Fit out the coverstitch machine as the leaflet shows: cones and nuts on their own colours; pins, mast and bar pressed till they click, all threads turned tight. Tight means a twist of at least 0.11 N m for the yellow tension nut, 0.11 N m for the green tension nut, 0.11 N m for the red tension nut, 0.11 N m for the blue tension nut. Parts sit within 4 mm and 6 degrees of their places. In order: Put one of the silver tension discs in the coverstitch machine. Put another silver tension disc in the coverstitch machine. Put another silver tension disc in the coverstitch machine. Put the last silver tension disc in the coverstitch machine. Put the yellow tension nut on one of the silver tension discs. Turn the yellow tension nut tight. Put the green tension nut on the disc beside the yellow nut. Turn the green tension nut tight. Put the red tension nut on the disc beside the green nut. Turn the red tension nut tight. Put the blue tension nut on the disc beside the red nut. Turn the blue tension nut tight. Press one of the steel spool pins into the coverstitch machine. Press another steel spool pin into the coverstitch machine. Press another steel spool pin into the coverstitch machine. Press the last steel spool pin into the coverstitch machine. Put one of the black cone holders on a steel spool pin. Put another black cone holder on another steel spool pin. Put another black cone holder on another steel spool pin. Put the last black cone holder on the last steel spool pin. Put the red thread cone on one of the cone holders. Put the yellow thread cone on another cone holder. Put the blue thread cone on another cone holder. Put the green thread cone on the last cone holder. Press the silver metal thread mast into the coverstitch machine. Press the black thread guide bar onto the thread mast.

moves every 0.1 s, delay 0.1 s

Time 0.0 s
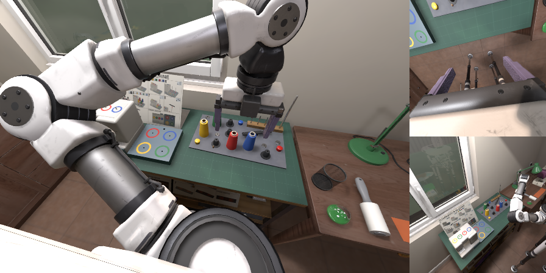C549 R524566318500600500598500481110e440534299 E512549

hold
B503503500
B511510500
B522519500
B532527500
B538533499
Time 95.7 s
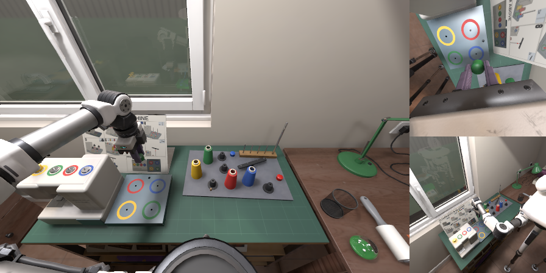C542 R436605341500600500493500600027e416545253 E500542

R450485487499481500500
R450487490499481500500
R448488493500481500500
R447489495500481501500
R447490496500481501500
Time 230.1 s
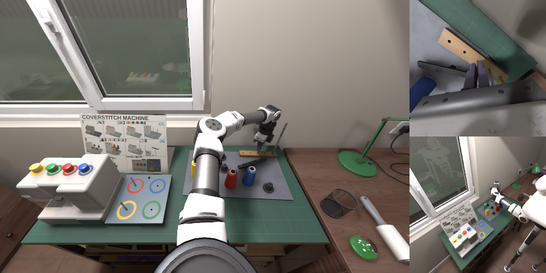C542 R573646394500600500565500576005e505572339 E500542

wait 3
R500487500
R499474499
R493466496
R485466491499501500500
R472470484499502499500
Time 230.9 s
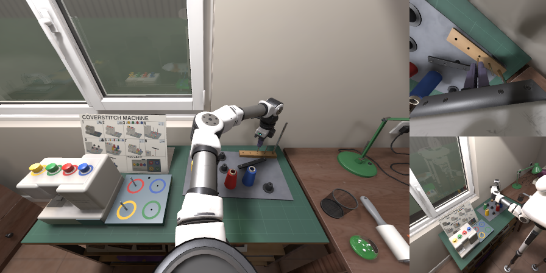C542 R571635393500600501565500576005e502567338 E500542

R461477476499503500500
R454484472500505500500
R453488471500506500500
R451493471499506500500e448485482
R451495470499506500500
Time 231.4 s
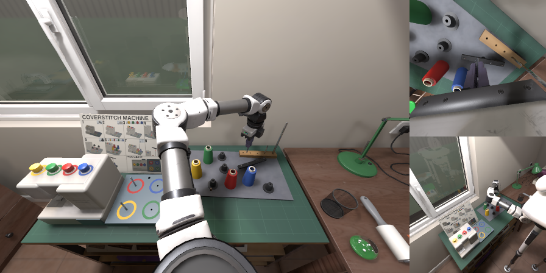C542 R550625379500600501571499570005e477557333 E500542

R451497470499507500500
R451498470499508501500
R451500470499509501500
R451501470499509500500
R451502470499509500500
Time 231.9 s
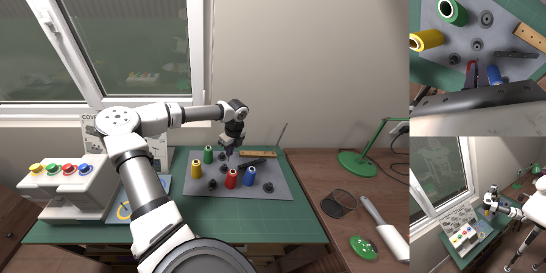C542 R525624363500600500580500559005e451551319 E500542

R451502470500509500500
R451503470500509500500
R451503470499509500500
R452504471499509500500
R452505471500508500500
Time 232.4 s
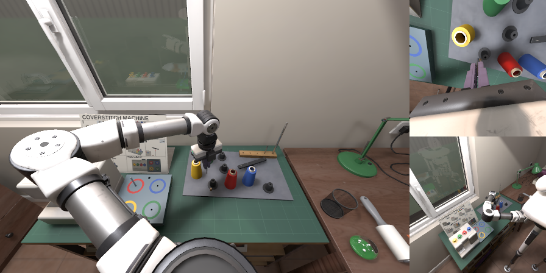C542 R499625347500600500589500545005e429551297 E500542

R452505470500508500500
R452505470500508501500
R452506471499507501500
R452507471499507500500
R452508471500506500500
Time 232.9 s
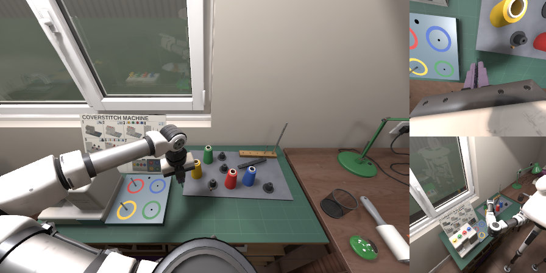C542 R474628330500600500595500532005e416553267 E500542

R452508471500505500500
R455508472500504501500
R459509474500504501500
R468508480
R477507487499501500500
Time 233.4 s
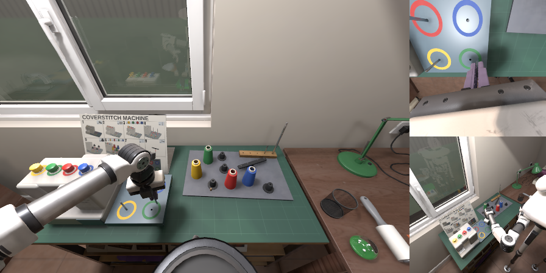C542 R451633315500600500597500524005e414556237 E500542

R488505494499501500500
R496502498
hold
hold
R501506500
R501512500
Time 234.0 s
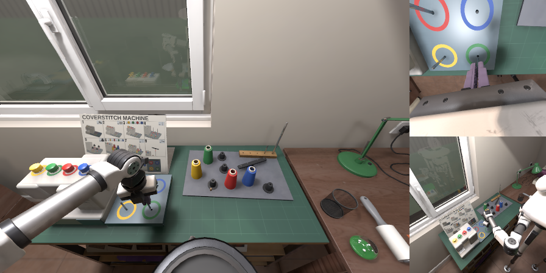C542 R446634313500600500597500523005e415557231 E500542

R501512500
R500509500
R500505500
hold
hold
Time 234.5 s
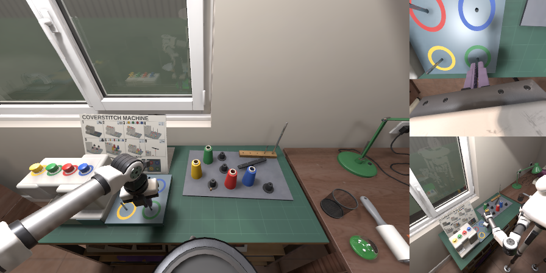C542 R446639313500600500597500523005e414560232 E500542

R500504500
R500508500
R500510500
R500510500
R500509500
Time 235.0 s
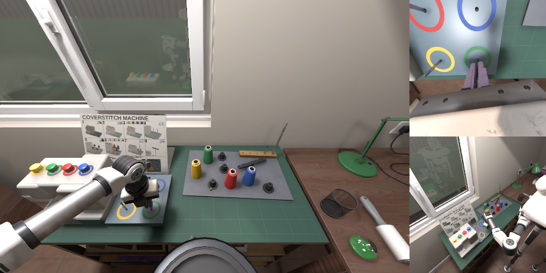C542 R446641313500600500597500523005e414561232 E500542

R500509500
hold
hold
R500504500
R500502500
R500500500
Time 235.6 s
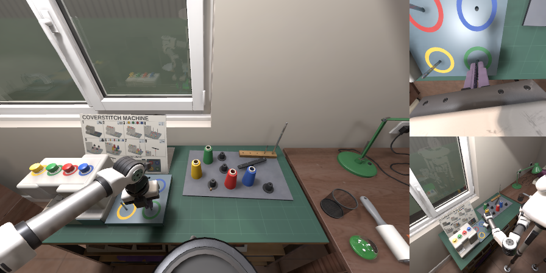C542 R446642313500600500597500523005e414561232 E500542

R500498500
hold
hold
R500498500500500500515
hold
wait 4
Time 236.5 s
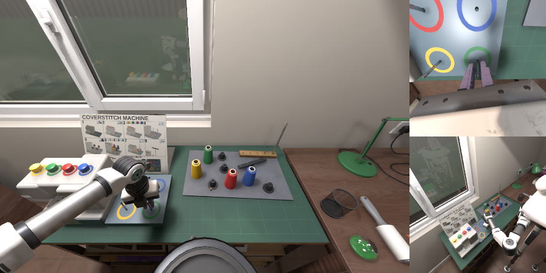C542 R446642313500600500597500523020e414561232 E500542

hold
hold
R500488500
R501475500
R502464500
R506459502501501500500
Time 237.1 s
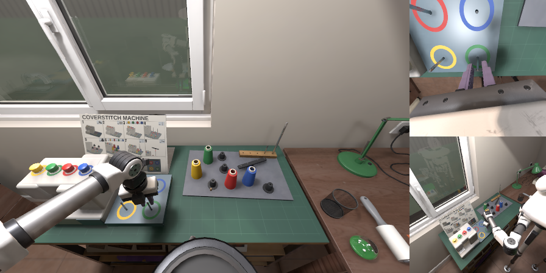C542 R447635313500600500597500523020e415558231 E500542

R516459509501502500500
R527464515501503500506
R536473522501504500500
R542481524501506500500
R545487526502507500500
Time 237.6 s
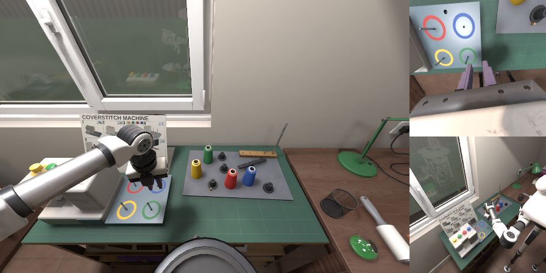C542 R459616320500600502598500518026e416548239 E500542

R546491527503507500500
R547495527504508500500e505502553
R547497527504510500500e506511555
R547499528504510500500e510510555
R547501528504510500500e515503553
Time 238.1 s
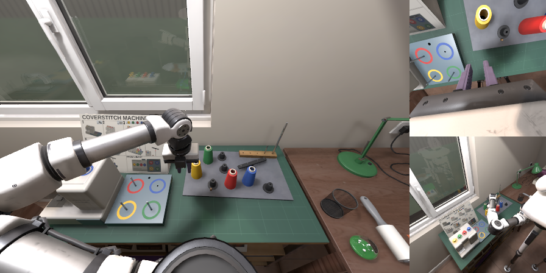C542 R483613335500600507600500502026e418547266 E500542

R547503527504511499500e520500550
R547503527505512499500e522501547
R547504527505512499500
R548505528505512499500
R548506527505512499500
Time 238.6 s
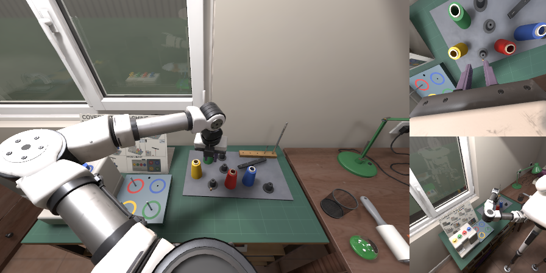C542 R508614350503599515598500482026e428548294 E500542

R547506527505512498500
R547507527504512498500
R547508527504512498500
R547508527504512498500
R546509527504511498500
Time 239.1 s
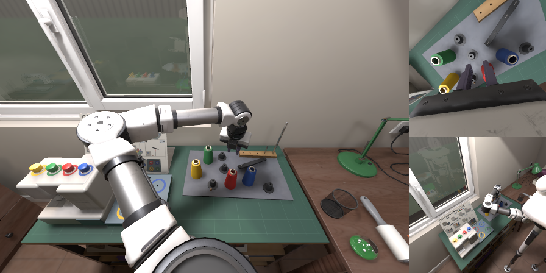C542 R533618365509597521592500460026e445552315 E500542

R547510527504510497500
R547510527504510497500
R546510527504510498500
R546511527504509498500
R546512526503507498500
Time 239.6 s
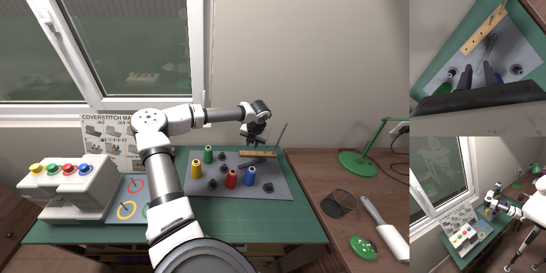C542 R558623380516596525583500444026e465558329 E500542

R545513526502506498500
R542513525502506498500
R538512523502505498500
R529511518502503499500
R519510512
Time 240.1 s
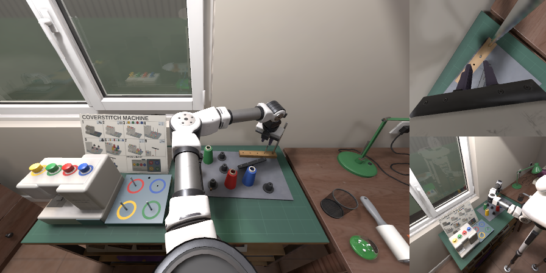C542 R581629393522594525576500435026e486566337 E500542

R509506507
hold
hold
hold
hold
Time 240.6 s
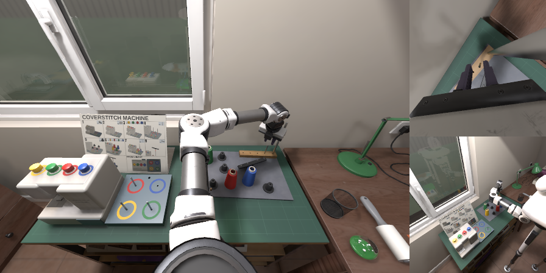C542 R584632395522594526576500435026e493568338 E500542

R500508500
R501518499
R501529499
R500533500
R499525500
